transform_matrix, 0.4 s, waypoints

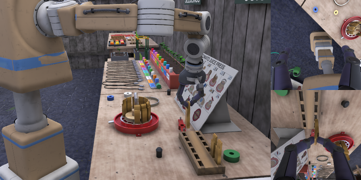R 351 -527 186, 22 21 -95, -71 71 -1, 0, tips 0 -9 145, 0 8 146. L 396 104 422, 0 0 -100, 0 -100 0, 126, tips 0 75 146, 0 -74 147. Base. Camera -453 -960 533, 72 62 -31, 65 -76 -2
right matrix: -0.671 -0.708 0.220 0.351 -0.677 0.706 0.210 -0.527 -0.303 -0.008 -0.953 0.186; gripper: 0.000; thumb: 0.000 -0.009 0.145; index: 0.000 0.008 0.146
left matrix: 1.000 -0.001 -0.003 0.396 -0.001 -1.000 0.003 0.104 -0.003 -0.003 -1.000 0.422; gripper: 0.126; thumb: 0.000 0.075 0.146; index: 0.000 -0.074 0.147
base: 0.000 0.000 0.000

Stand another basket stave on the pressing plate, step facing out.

right matrix: -0.670 -0.710 0.217 0.355 -0.675 0.704 0.220 -0.368 -0.309 0.001 -0.951 0.226; thumb: 0.000 0.009 0.135; index: 0.000 -0.020 0.128
left matrix: 1.000 -0.001 -0.001 0.396 -0.001 -1.000 0.001 0.104 -0.001 -0.001 -1.000 0.422
